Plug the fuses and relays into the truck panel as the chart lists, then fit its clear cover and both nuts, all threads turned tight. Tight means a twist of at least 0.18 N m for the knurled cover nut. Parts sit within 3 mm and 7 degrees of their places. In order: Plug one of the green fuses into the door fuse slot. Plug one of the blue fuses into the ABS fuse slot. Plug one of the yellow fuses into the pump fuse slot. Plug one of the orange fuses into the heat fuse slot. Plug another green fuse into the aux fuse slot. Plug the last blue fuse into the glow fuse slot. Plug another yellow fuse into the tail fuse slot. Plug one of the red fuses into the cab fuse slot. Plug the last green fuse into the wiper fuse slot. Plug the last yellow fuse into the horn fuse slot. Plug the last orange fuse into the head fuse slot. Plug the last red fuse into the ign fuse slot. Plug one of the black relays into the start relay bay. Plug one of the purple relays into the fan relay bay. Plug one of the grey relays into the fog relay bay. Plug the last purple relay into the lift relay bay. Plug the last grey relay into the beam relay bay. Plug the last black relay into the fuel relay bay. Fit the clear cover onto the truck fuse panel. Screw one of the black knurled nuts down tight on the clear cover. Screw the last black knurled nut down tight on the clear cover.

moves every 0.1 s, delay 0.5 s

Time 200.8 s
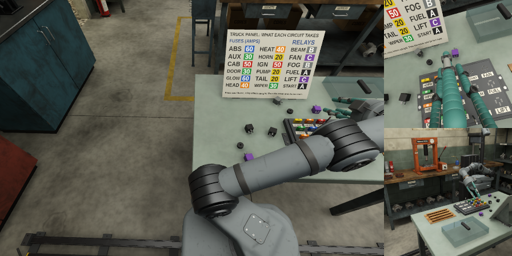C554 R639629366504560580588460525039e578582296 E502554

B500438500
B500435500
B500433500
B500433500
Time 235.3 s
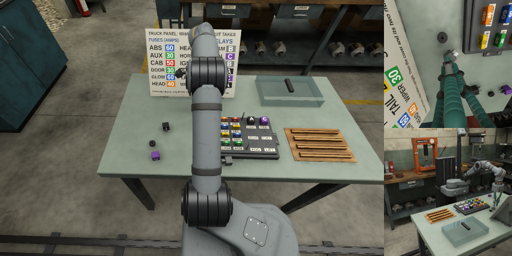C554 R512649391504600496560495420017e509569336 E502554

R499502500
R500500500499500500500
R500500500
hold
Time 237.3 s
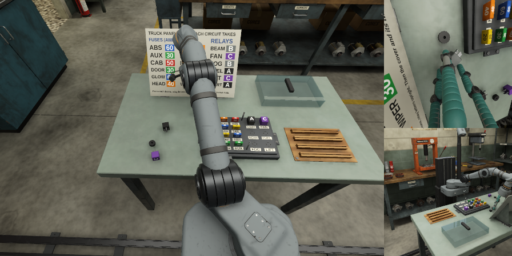C554 R511657393519595476557470424046e506583353 E502554

hold
hold
hold
R499500500500500500506
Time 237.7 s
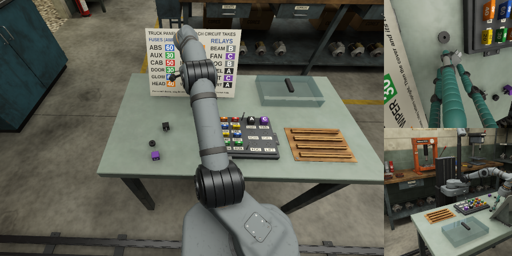C554 R511657393518595476557470424042e506583352 E502554

hold
R500500500
hold
hold
hold
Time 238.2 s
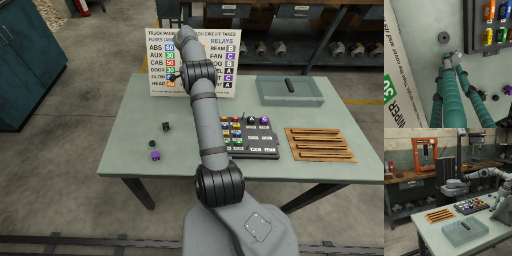C554 R511657393519595476557470424033e506583352 E502554

R499497501500500500490
R498492502
R498487504
R497485504
R498488503
R498492502
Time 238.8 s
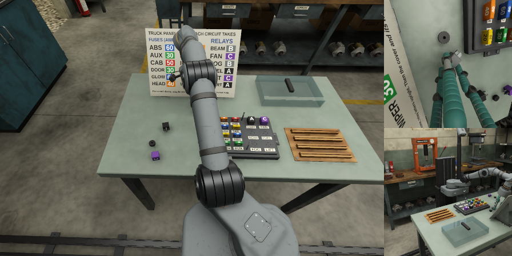C554 R511657393519595476557470424033e506583352 E502554

R499496501
hold
hold
hold
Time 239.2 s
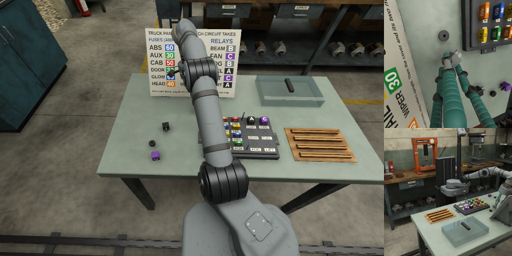C554 R510651394519595476557470424033e507582354 E502554

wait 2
R502493499500500501500
R504485497499499503500
R511479491500496509500
R518477484500494514500
R523477478500493519500
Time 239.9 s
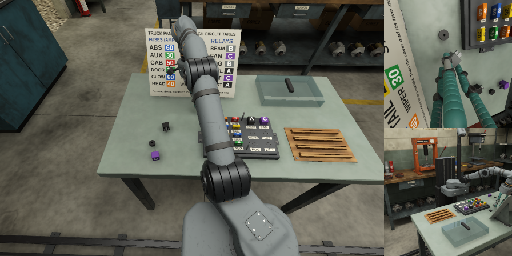C554 R509650395519595476557470424033e508582355 E502554

R526480476501491521500
R528485475503490522500
R528488474503490522500
R528491474504491522500
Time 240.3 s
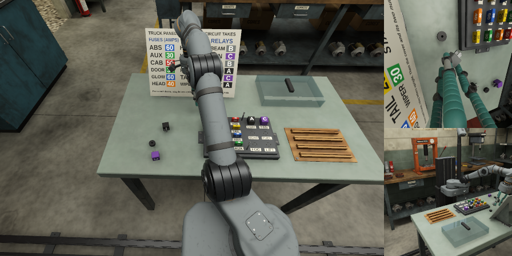C554 R512645393513596476561473426033e511577352 E502554

R529493475505491523500
R529494474506491523500
R529495474507491522500
R529497474508491522500
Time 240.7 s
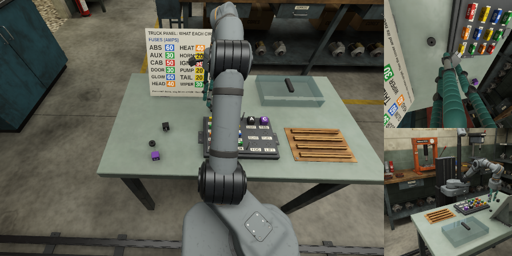C554 R522636383487597480575497434033e525562339 E502554

R528499474509492522500
R529500474510493522500
R528501473512493521500
R528503473513494521500e549514496
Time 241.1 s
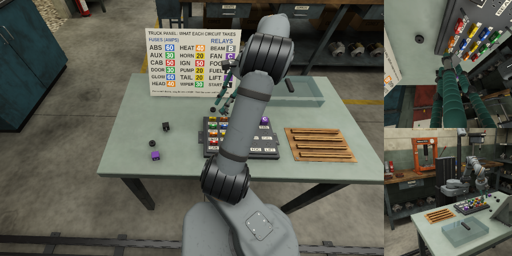C554 R534633372457589485579529446033e541555331 E502554

R528504473513495521500
R528507474514495521500
R527510475514496519500
R523513477513498517500
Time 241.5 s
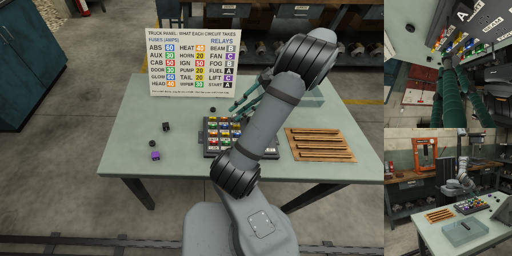C554 R546632360432573492570560462033e559555327 E502554

R518515481511499513500
R511516489507499508500
R505514495503499503500
R501508498
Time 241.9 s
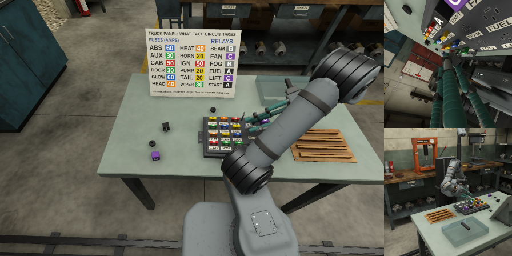C554 R558634349413550499549585482033e582562325 E502554

R500503499
R500500500
hold
hold
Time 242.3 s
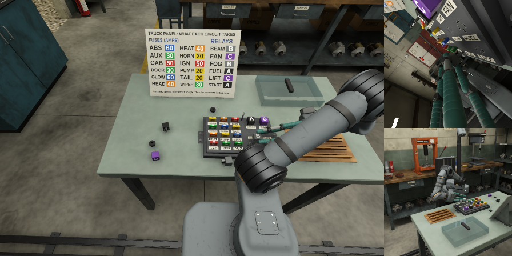C554 R566640341405530504530595497033e601573323 E502554

hold
hold
hold
R499502500
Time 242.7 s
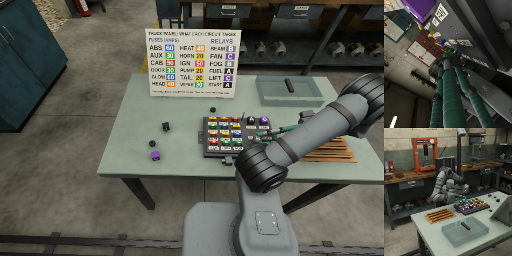C554 R566642341405530504530595498033e602575323 E502554

R499503501501501500500
R499504501
R500505500
R500505500
R500504500
R499503500
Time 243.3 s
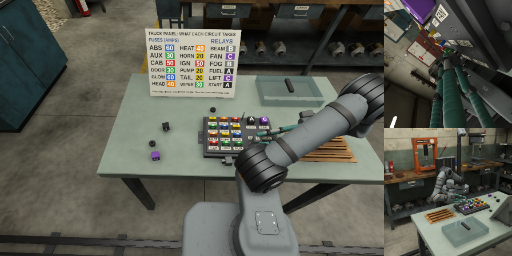C554 R566643341405530504530595498033e602575323 E502554

hold
hold
hold
hold
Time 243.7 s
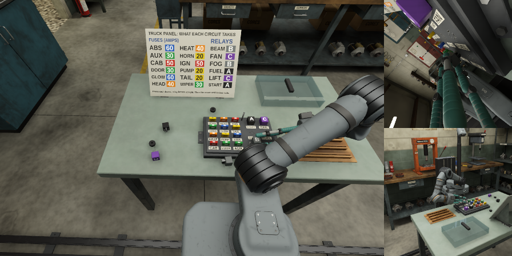C554 R566645341405530505530595499033e603576323 E502554

hold
R499504500
R499508500
R499510500500499500500
R499512500
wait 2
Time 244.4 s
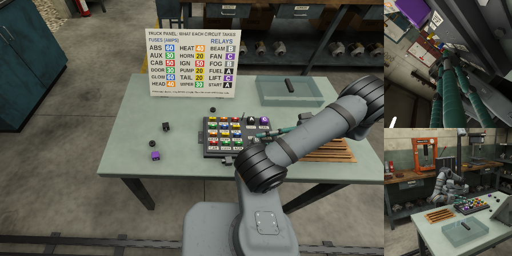C554 R566645341405530505530595499033e603576323 E502554

R499504500
R499500500
R499499500
hold
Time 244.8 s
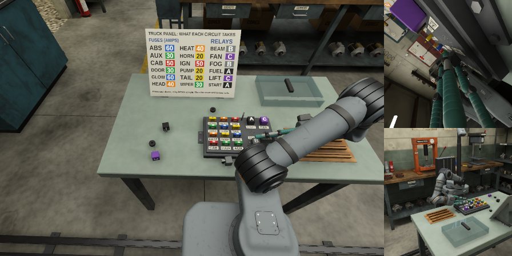C554 R566647341404528505528596499032e604579324 E502554

hold
hold
hold
R499499500500500500510
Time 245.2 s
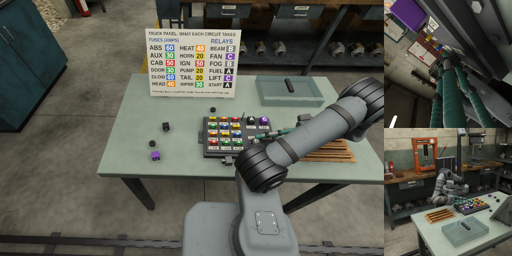C554 R566647341405529504529596499032e604578324 E502554

R499499500500500500506
hold
hold
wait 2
R501492500
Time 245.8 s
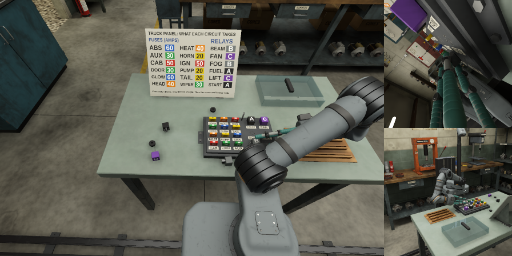C554 R566647341405530504530595499034e603578324 E502554

R499482500501500500500
R491471497505499497500
R484465496510498494500
R487476497508499495500
R495492499e498488497
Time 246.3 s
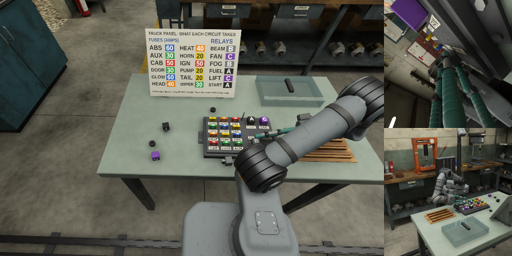C554 R566646341405530504530595499039e603577324 E502554

Re511494501
Re513494501
Re511495500
Re510494499
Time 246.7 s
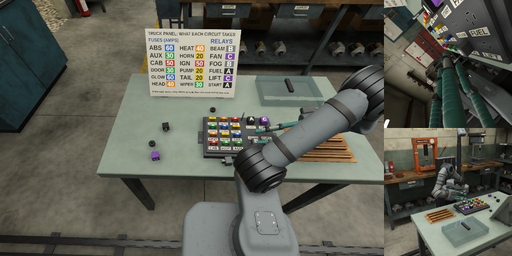C554 R562635340406535506535593506039e595566320 E502554

Re510494498
Re510495498
Re509496497
R500499500500500500500e508496497
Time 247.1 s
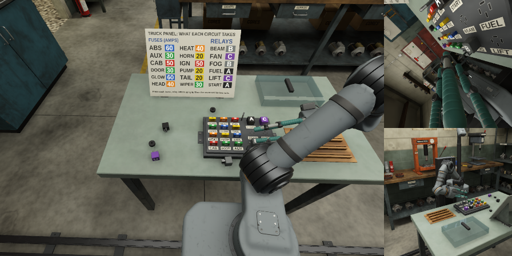C554 R561633340407536506536593509039e596561319 E502554

Re508496497
hold
Re508498496
hold
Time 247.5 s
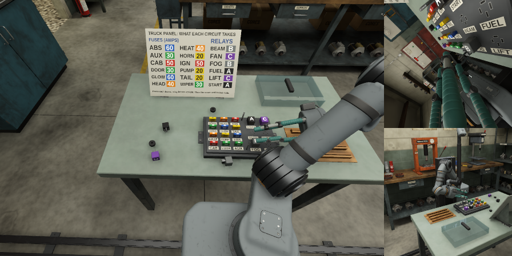C554 R561633340407536506536593509039e600559319 E502554

R501500499e508498494
Re508499493
hold
Re506500493
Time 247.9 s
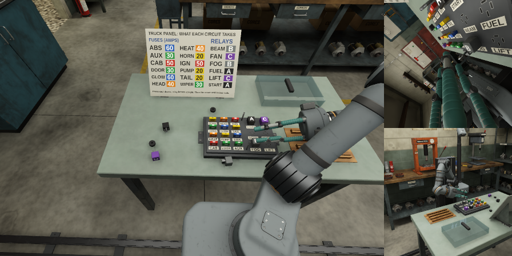C554 R561633340407536506536593509039e603558318 E502554

hold
Re505501491
hold
Re504503490
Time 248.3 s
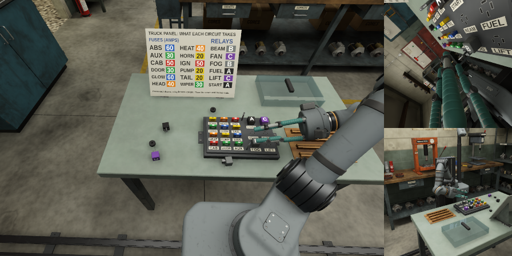C554 R561633340407536506536593509039e606557316 E502554

hold
Re503504490
Re503505488
Re502505488
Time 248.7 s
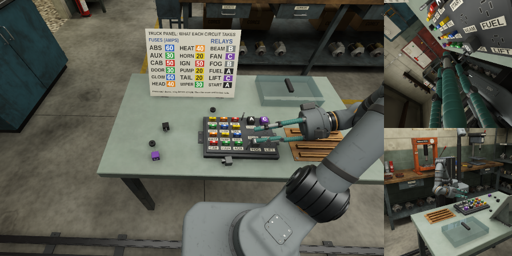C554 R561633340407536506536593509039e608557313 E502554

Re502505489
R499500500500500500508e500505489
R487494497507499495500e486490481
R471486493518496489500
